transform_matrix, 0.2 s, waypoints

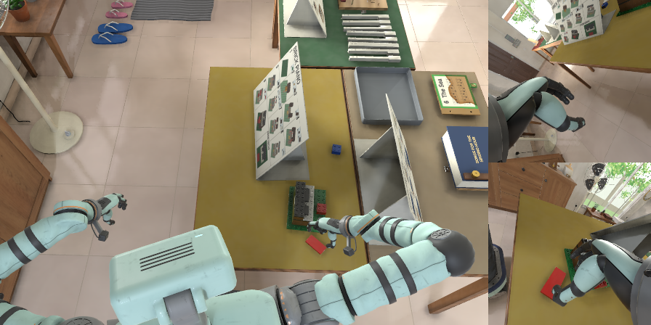R 295 -386 845, -15 22 -96, 82 57 0, 41, tips 13 4 99, 13 78 101, 5 37 62. L 447 201 959, 0 0 -100, -82 57 0, 39, tips 12 -13 104, 18 -65 105, 3 -65 105. Base. Camera -76 -69 2014, 50 -10 -86, -20 -98 0
right matrix: -0.548 0.824 -0.146 0.295 0.794 0.567 0.218 -0.386 0.262 0.003 -0.965 0.845; gripper: 0.041; thumb: 0.013 0.004 0.099; index: 0.013 0.078 0.101; middle: 0.005 0.037 0.062
left matrix: -0.574 -0.819 0.000 0.447 -0.819 0.574 -0.003 0.201 0.003 -0.001 -1.000 0.959; gripper: 0.039; thumb: 0.012 -0.013 0.104; index: 0.018 -0.065 0.105; middle: 0.003 -0.065 0.105
base: 0.000 0.000 0.000

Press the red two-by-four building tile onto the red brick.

right matrix: -0.559 0.815 -0.151 0.296 0.787 0.579 0.212 -0.386 0.260 0.000 -0.966 0.829; gripper: 0.047; thumb: 0.013 -0.001 0.102; index: 0.013 0.080 0.103
left matrix: -0.575 -0.818 -0.001 0.447 -0.818 0.575 -0.003 0.201 0.003 -0.001 -1.000 0.959; thumb: 0.013 -0.013 0.104; middle: 0.003 -0.066 0.105
base: 0.000 -0.001 0.001
